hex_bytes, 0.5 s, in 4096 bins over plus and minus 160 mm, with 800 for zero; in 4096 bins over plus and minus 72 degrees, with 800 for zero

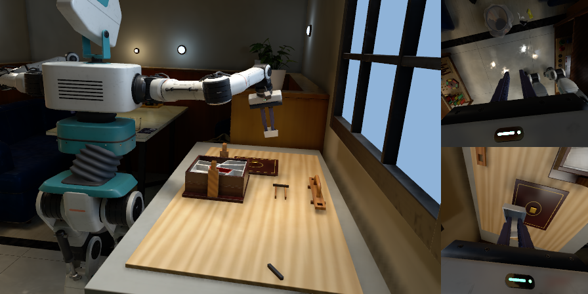R 218 327 1427, 22 94 26, -97 20 13, 16. L -720 335 1745, 0 100 1, 98 0 -18, 28. Base. Camera 519, 1 27 96, 100 -4 0

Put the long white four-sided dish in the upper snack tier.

800800800800800800D1F800800800800800800C7E7BC800800
